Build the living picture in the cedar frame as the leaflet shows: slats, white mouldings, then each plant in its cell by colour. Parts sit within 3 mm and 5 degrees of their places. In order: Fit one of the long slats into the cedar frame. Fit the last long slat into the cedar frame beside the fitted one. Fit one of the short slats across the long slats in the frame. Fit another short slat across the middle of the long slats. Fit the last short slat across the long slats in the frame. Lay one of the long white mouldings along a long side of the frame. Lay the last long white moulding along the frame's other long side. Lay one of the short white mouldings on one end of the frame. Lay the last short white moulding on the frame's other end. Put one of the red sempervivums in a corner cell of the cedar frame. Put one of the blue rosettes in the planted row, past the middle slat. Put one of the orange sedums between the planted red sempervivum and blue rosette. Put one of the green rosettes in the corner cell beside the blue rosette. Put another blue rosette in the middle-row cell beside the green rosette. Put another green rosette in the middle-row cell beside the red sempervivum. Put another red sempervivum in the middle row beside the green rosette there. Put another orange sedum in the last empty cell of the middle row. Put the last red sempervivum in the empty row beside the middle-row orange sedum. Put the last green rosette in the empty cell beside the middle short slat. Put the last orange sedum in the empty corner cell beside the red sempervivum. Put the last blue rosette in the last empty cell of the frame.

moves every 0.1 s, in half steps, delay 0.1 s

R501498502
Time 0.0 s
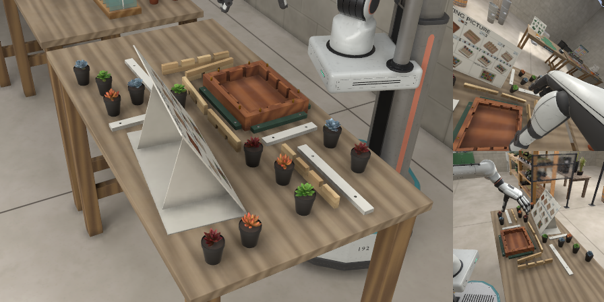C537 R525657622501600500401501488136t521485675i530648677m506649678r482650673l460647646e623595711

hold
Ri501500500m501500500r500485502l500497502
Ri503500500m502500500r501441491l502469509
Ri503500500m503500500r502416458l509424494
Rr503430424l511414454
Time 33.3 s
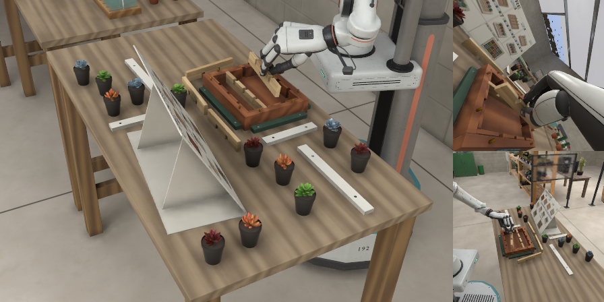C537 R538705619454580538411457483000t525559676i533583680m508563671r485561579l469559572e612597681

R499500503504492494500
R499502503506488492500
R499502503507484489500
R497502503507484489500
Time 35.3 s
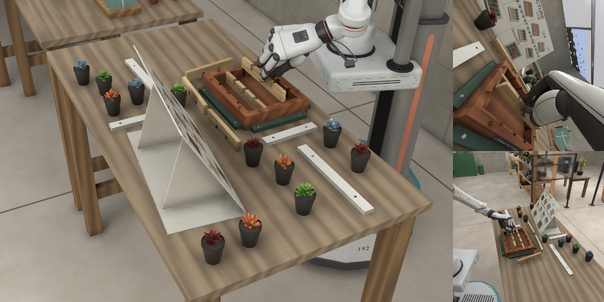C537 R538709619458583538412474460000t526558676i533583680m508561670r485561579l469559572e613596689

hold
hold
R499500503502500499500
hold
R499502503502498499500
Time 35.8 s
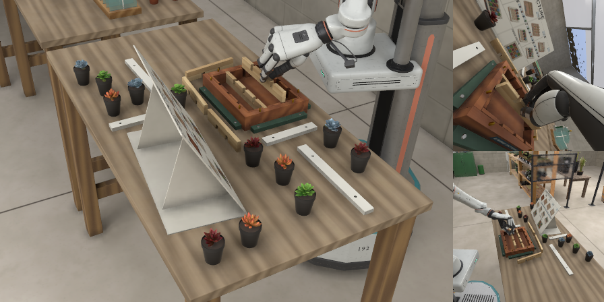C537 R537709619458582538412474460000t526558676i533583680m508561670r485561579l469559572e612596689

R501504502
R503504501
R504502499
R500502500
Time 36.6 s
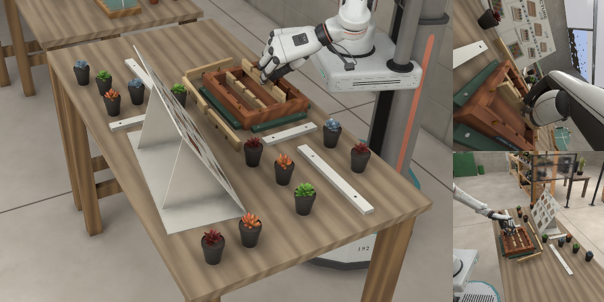C537 R538711619458582539412475459000t526558676i533583680m508561670r485561579l469559572e612596688

hold
R501500502
R501508504
R501518504
R499524503
R499528503
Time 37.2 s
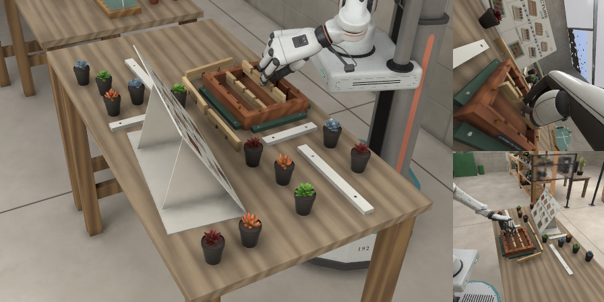C537 R538713619458582539412475459000t526558676i533583680m508561670r485561579l469559572e612596686

R501522502
R501516502
hold
hold
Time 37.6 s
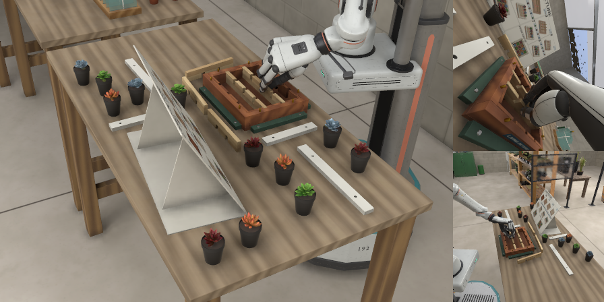C537 R538718619458582539412475459000t526558676i533583680m508561670r485561579l469559572e611597682

hold
Rt510526489i496473489m500499499r500500501
R501496502t504509497i499490497r500500499
Rt500499500i499500500m500501500r500500499l500501500
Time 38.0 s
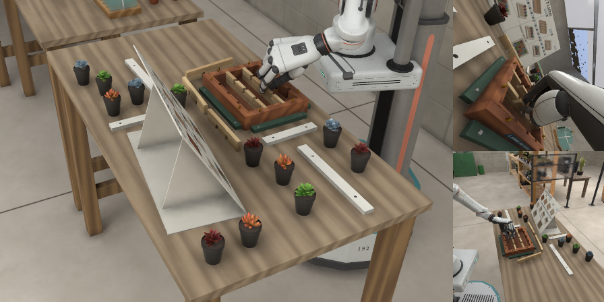C537 R537718619458582539412475459000t526558676i535583680m508561670r485561579l469559572e611597682

R500494500499500498500t499499500i497501500r500500499l500500499
R498482501t499498500i499501500m500503501l500499500
R497468499t500498500i499502500m500504501l501500500
R490450491495500498500t499495500i499504499m500510502r500499502l501499502
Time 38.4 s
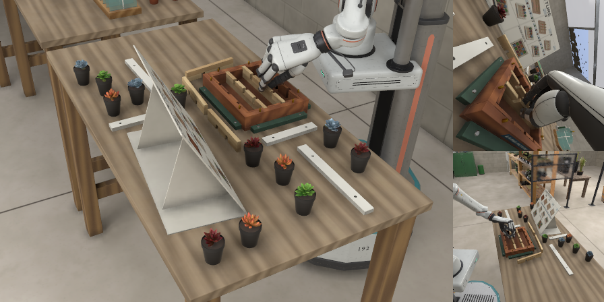C537 R537716619459582539412475459000t526555676i534586681m508562670r486561579l468559572e611597684

R479442476492498494500t497488500i499507498m501519505r500499505l501498505
R461448457487496488500t497484500i500509498m501524505r500497510l502496506
R448464438483494483500t497488500m501521505r500499507l501498507
R440476428481494481500i501504499m501513502r500499503l501499504
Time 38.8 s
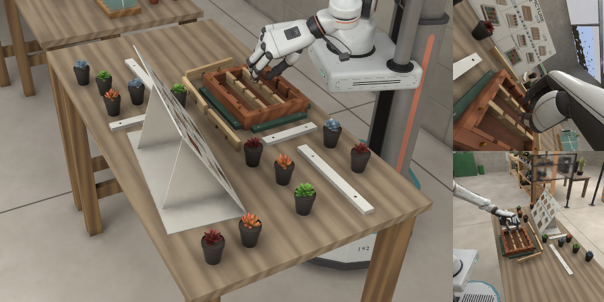C537 R532706611464588532411479459026t523542676i533594679m509585676r486558586l469556577e612596689

R438484427479494482500m500507501r500500503
R438488429479494482500t499499500i501500500m500503501l501500502
R438492429476492481500r500500503l501500502
R441498430477492483500r500500503l501500502
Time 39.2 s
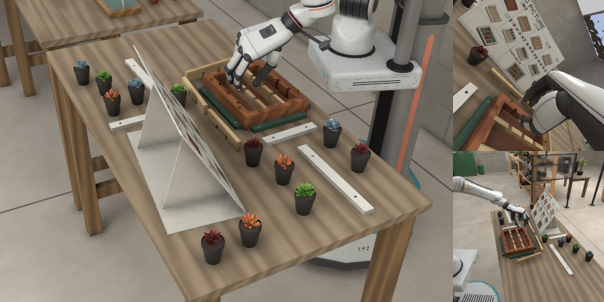C537 R519703594478596518410487458036t522538676i534596678m509595678r486558590l469556581e606597683

R445506435479494484500l500500503
R447520436479494484500r500499502
R450536444480496486500r500499502
R462548458486498490500l501500501
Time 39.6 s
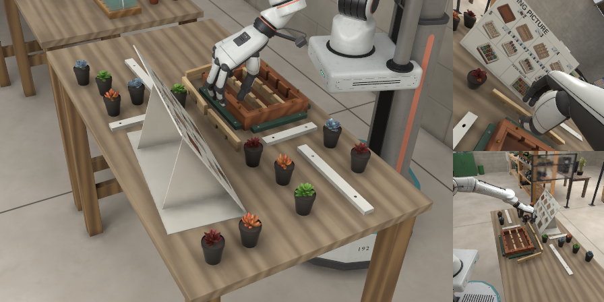C537 R508707578491599504411494455036t521538676i534596678m509595678r486558593l469556584e597602674

R478550474490498495500
R492538488493498498500
R499524496
hold
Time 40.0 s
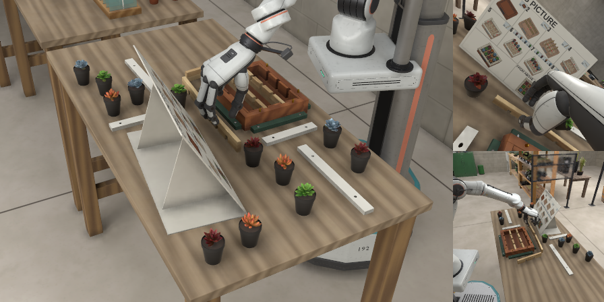C537 R504716572495600499411496454036t521538676i534596678m509595678r486557594l470556585e590606668

hold
hold
hold
hold
hold
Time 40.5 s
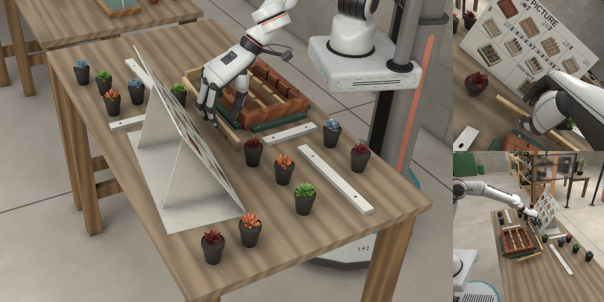C537 R504717572495600498411495454036t521538676i534596678m509595678r486557594l470556585e589607667

hold
R503498503
hold
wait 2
R500516500497500499500t500504500i500494500m500495500
